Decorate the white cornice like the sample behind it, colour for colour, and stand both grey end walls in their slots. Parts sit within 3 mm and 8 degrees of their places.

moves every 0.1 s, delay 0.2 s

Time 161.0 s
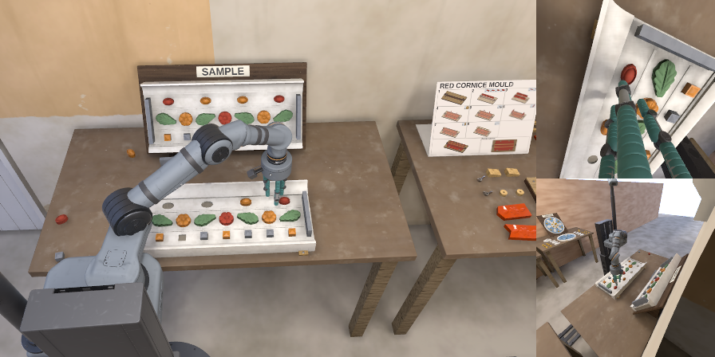C550 R505806490500600500592499462041e459709461

R447500484499493501500
R446500484499493501500
R447500484499493501500
R447500484499493501500
R447500485499493501500
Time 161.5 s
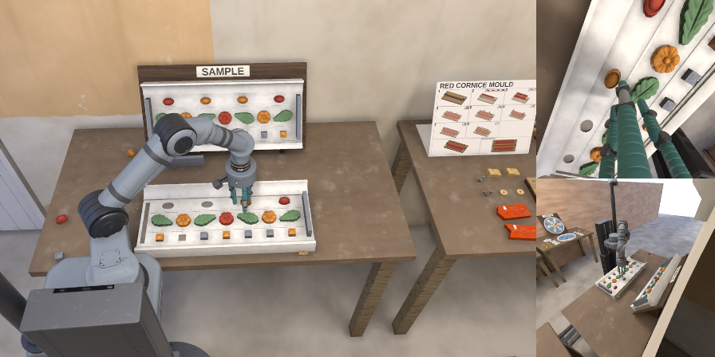C550 R476806482500600500597500475041e437696455

R448500485499493500500
R448499484499493500500
R447499484499493501500
R448500484499493501500
R448500484499493501500e467491486
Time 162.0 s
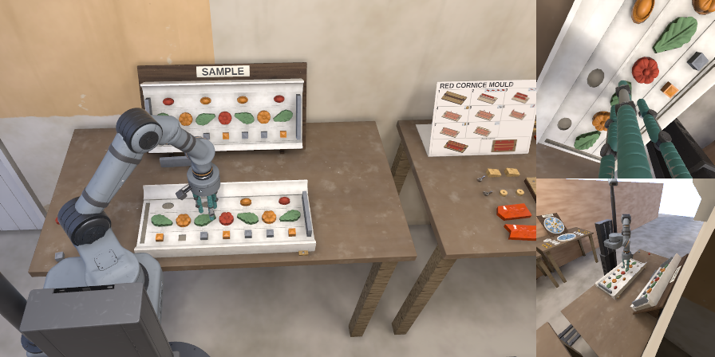C550 R448805474501600500599499489041e418687449

R448500485500493501500
R448500484500492501500
R448500484499493501500
R448500485499493501500
R447500485499493500500
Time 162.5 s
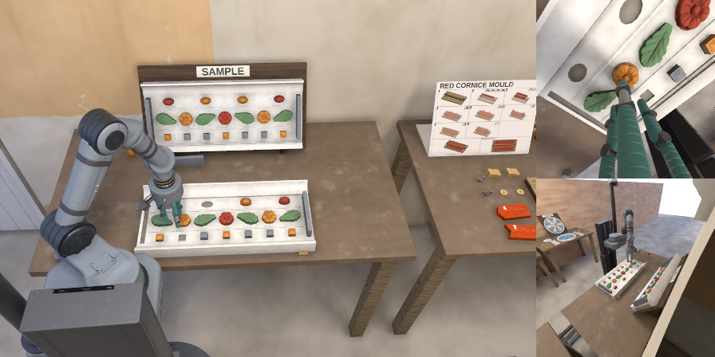C550 R419805465500600500600500503041e399681442

R447500484500493500500
R448500484500492501500
R448499484500492501500
R448499485499493501500
R447500485499493501500
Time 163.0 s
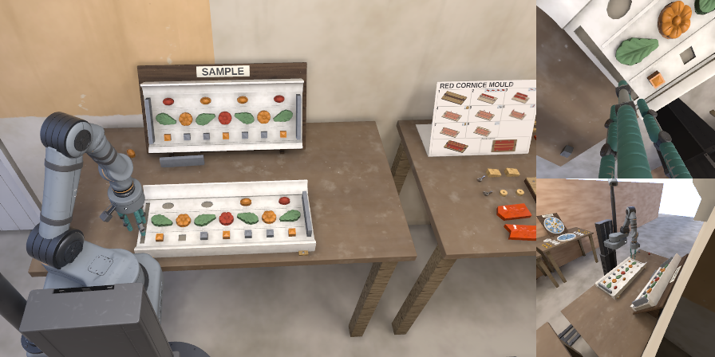C550 R391805457501600500599500516041e381677435

R447500484500493501500
R448500484500493501500
R448500484500493501500e468506471
R448500485500493501500e470507470
R448499484500493501500e471504480
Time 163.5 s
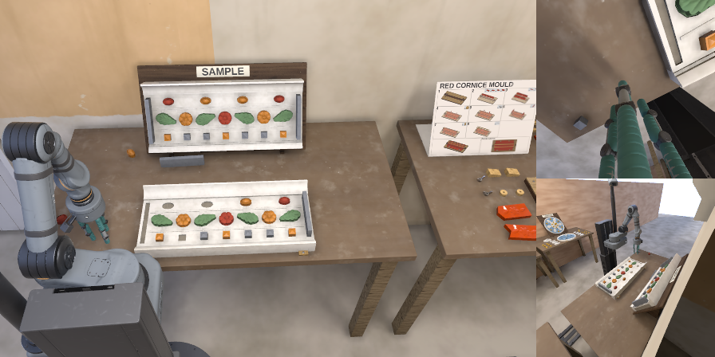C550 R362805448501600499596500529041e362676427

R449500486500493501500e471503487
R455503489500492501500
R464506490500492501500
R477508492500494501500
R489510497500496501500
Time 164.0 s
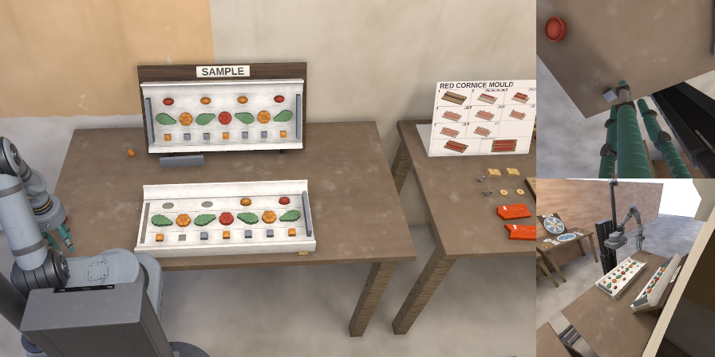C550 R335806441501600499591499542041e346679416

R496507500
hold
R500500500
hold
hold
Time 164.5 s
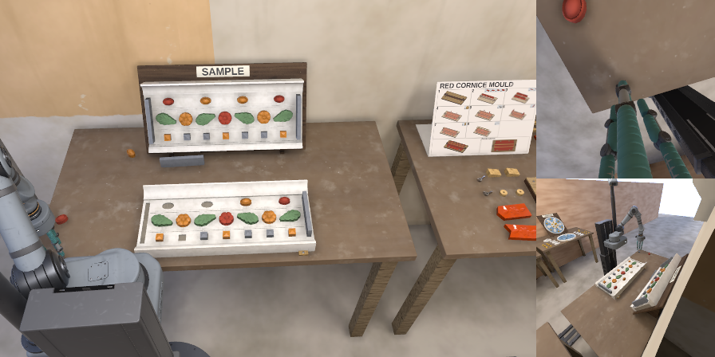C550 R329809439501600499588500548041e341682416

hold
hold
R501499501
hold
hold
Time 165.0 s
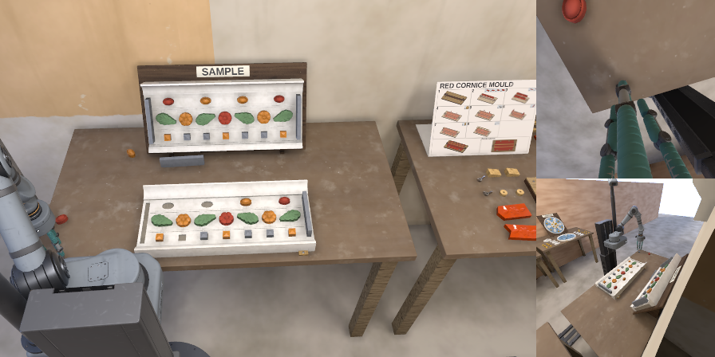C550 R329809439500600499588500548041e341682416

hold
R499506499
R499512498
R499517499
R499519500
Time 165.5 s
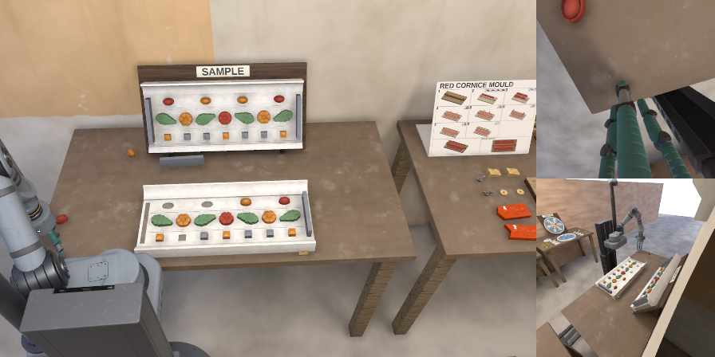C550 R329811438500600499588500548041e341683417

R500517500
R500512500
R500507500
R500504500
hold
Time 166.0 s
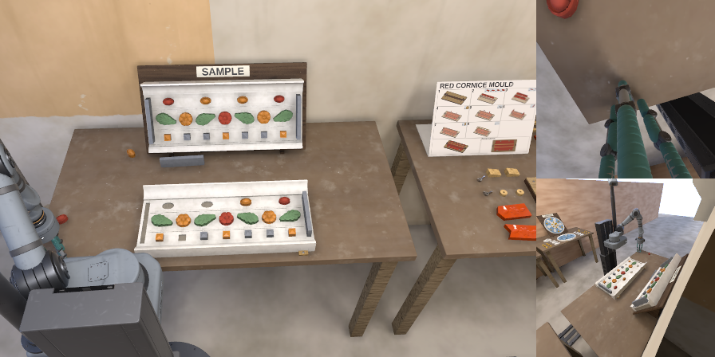C550 R329819438500600499588500548041e338689422

hold
R500500500501500500478
hold
hold
hold
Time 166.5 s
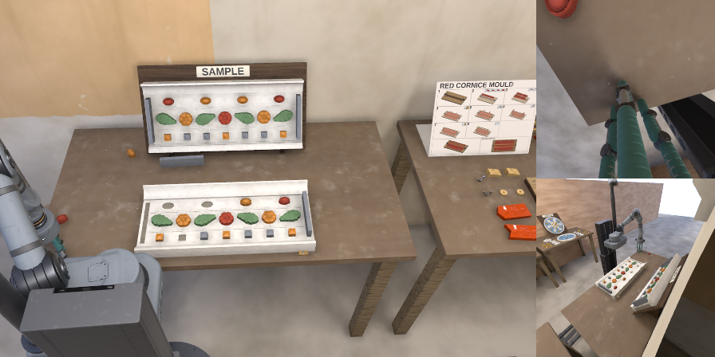C550 R329820438500600500588500548038e337690422

hold
hold
hold
hold
R500498500
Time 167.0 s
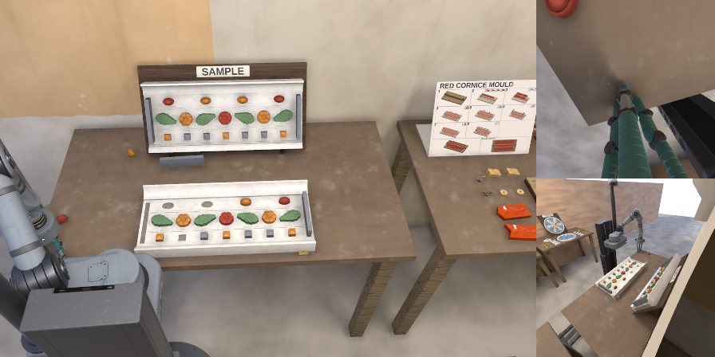C550 R329820438500600500588500548027e337689422

R500492500
R502484500500501500500
R511476501499502500500
R521472503499502500500
R534475506500502500500
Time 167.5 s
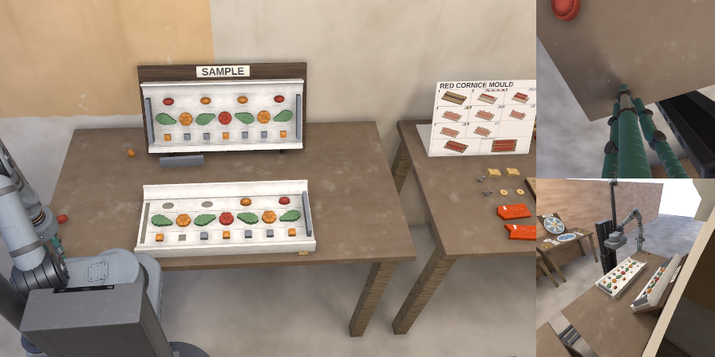C550 R329815438500600500588500547027e339687420

R545482508500502500500
R550489508499502500500
R552494508499502499500e531495501
R552497508500503499500
R552498507500503498500
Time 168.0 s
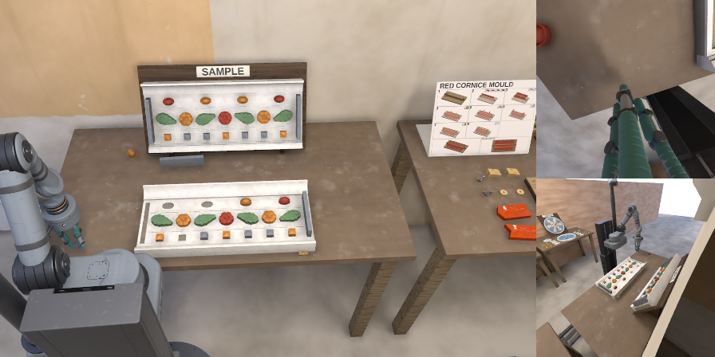C550 R351804442498600500590501543027e354676418

R553500509500502498500
R553501510499502499500
R553501508499502499500e531504511
R553501508500502499500
R553500508500502499500
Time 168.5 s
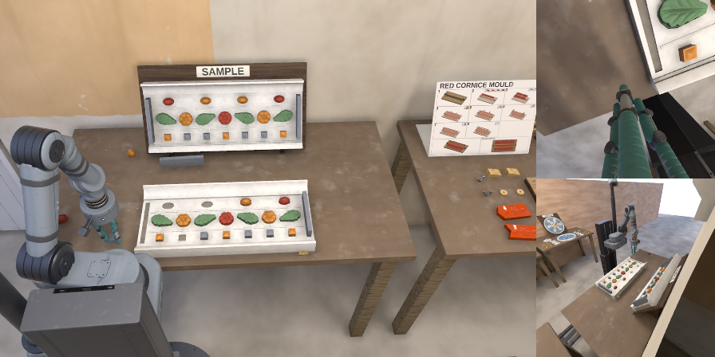C550 R378804446499600500592501539027e371675423

R553501509500503499500
R553501509
R552500508500502499500
R551500508500503499500
R549502508
